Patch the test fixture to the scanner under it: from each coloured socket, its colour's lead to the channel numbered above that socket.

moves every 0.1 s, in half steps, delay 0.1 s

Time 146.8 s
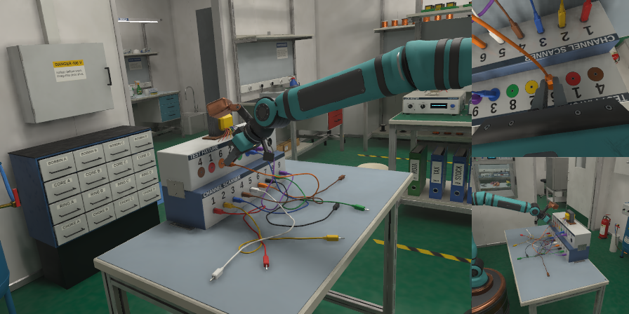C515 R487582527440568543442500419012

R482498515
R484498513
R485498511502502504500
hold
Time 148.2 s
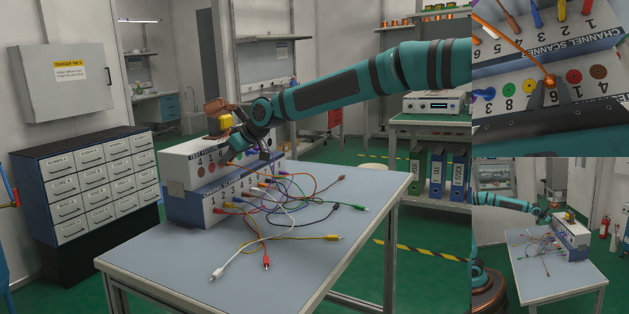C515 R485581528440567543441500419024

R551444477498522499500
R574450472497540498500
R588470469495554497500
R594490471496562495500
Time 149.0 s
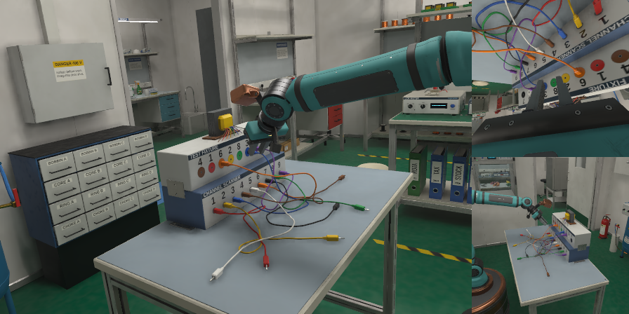C515 R512574520475572565406499465024

R609520474491590496500
R605522476490590497500
R601522478490590500500
R600520480490588500500
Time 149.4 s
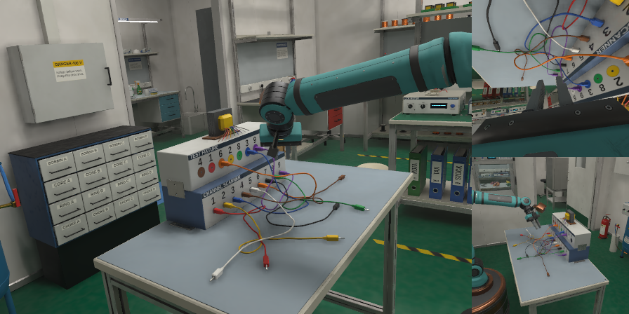C515 R530578516511576564402498519024

R596520482490588500500
R592520484489588502500
R588524486490590503500
R585526487492588504500
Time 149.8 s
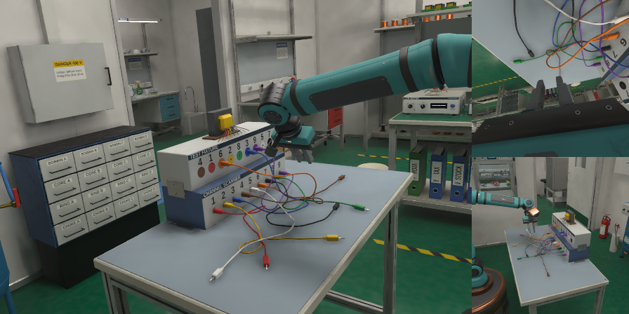C515 R547581513539580546425499567024

R581528489494588505500
R580530491494588508500
R575534494494588508500
R572540495496588509500
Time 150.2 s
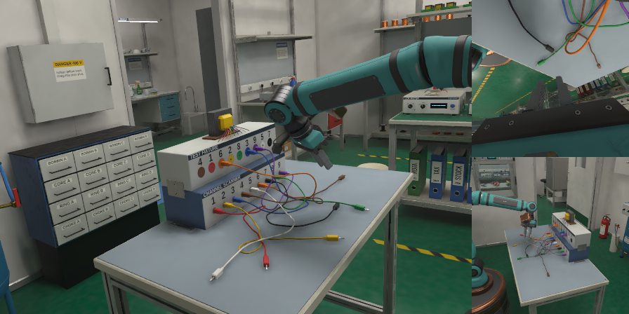C515 R562587511552583518471498596024

R569544495497588508500
R568548497499588509500
R564552499500584507500
R559558500501578508500
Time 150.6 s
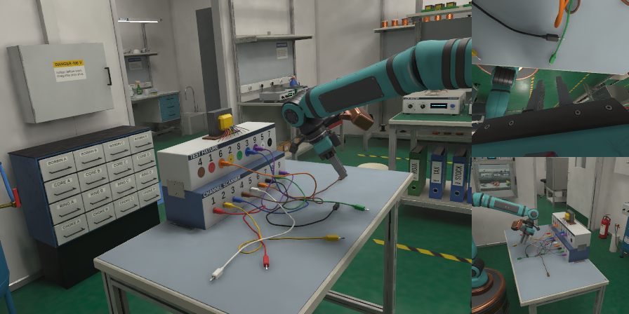C515 R574595511549586488525499597024

R547560499503562507500
R533556499502544504500
R518542498502524501500
hold
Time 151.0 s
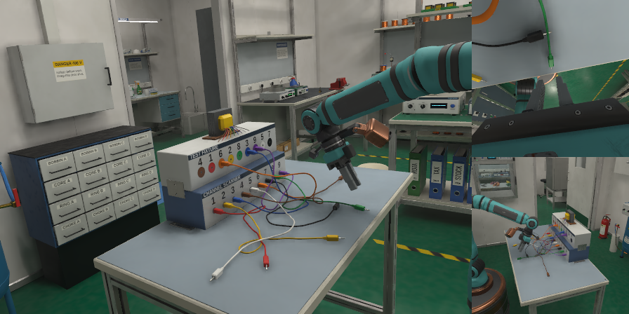C515 R582606511538588473558500582024

R504506498500502500500
hold
R501498498
hold
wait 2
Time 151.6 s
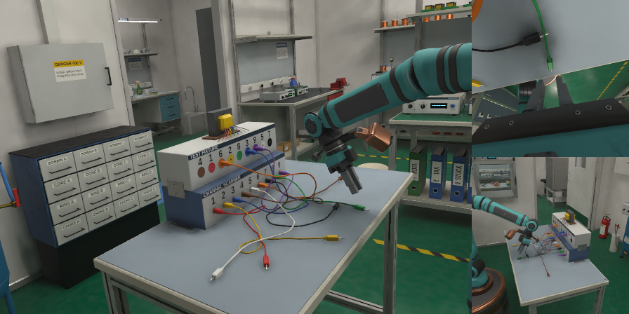C515 R582608511538588472560500580024

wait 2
R506514499494494491500
R513530499488488482500
R513548499485488480500
R510554500489490485500
R506548499
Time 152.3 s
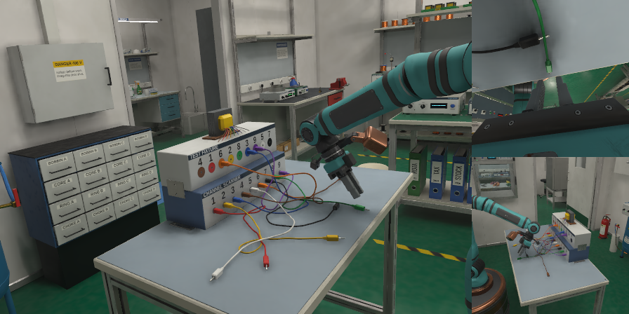C515 R584612511546583470555500583024

R504536498
R501520496
R500508497
hold
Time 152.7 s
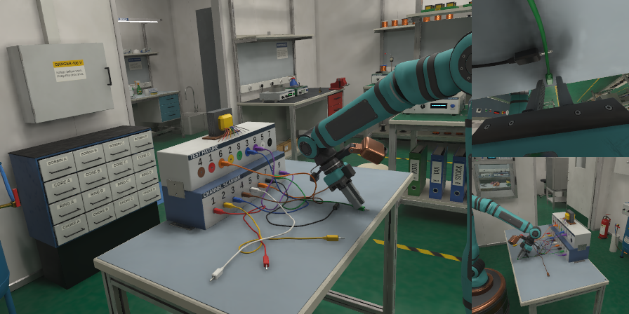C515 R585620511550581469553500585024

hold
R501498498500500500476
hold
hold
